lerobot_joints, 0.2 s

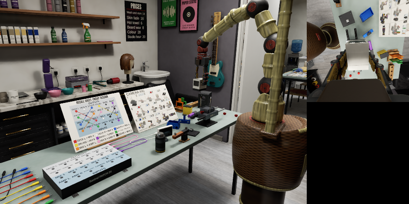R joints 14 0 22 99 1 58 -93, 522 -119 328, 1 1 -100, 98 -19 1, 59. Torso joints 242. Base. Camera -240 1340 629, 61 -74 -27, -77 -64 -1
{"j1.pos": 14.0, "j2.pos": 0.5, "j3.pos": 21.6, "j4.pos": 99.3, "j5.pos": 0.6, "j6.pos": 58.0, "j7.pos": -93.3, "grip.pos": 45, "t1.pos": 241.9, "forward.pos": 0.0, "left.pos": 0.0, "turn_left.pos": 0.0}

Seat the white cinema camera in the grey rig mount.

{"j1.pos": 18.5, "j2.pos": -1.0, "j3.pos": 22.2, "j4.pos": 101.3, "j5.pos": 0.2, "j6.pos": 57.4, "j7.pos": -100.1, "grip.pos": 36, "t1.pos": 242.0, "forward.pos": -0.1, "left.pos": -0.2, "turn_left.pos": 0.0}
